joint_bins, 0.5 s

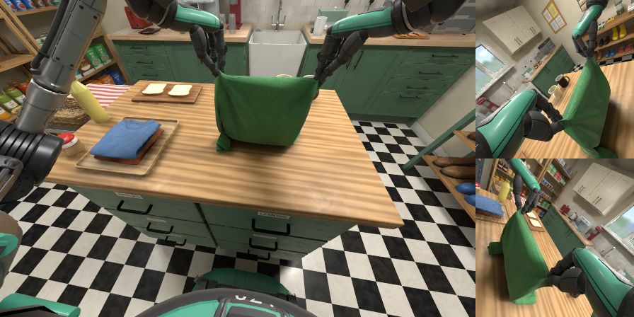R joints 104 57 -76 104 93 -59 8, 544 -125 1150, 17 15 -97, 72 66 23, 0, tips 17 45 125, 23 53 127, 7 49 126, -13 47 122, -28 49 109. L joints 74 45 -37 105 75 -78 7, 544 127 1156, 19 -17 -97, -72 64 -25, 0, tips 17 -36 125, 22 -51 126, 9 -51 127, -13 -47 122, -27 -49 109. Torso joints 257. Base. Head 9 43. Camera 129 12 1307, 64 11 -76, 15 -99 -2

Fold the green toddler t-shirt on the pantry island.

113 156 121 177 113 136 146 0 128 128 128 128 128 128 128 128 128 128 128 128 128 128 128 92 156 132 176 128 137 144 1 128 128 128 128 128 128 128 128 128 128 128 128 128 128 128 129 128 128 128 128 128
